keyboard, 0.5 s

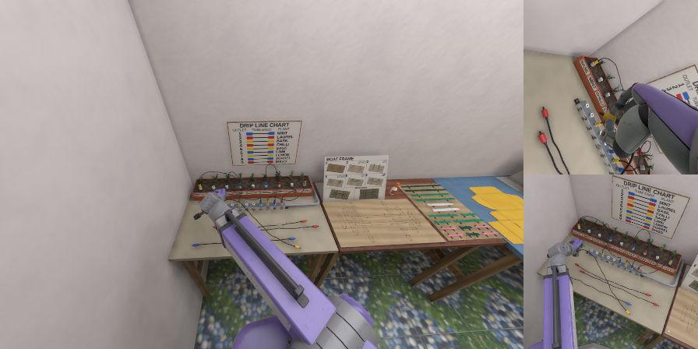R -197 677 568, 23 94 24, -41 -13 90, 0, tips 19 37 104, 19 58 104, 7 33 70, -8 28 64, -17 31 56. Base. Camera 893, 0 64 76, 100 0 0

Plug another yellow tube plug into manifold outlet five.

> d78 r29 w81 i7 q7 l17
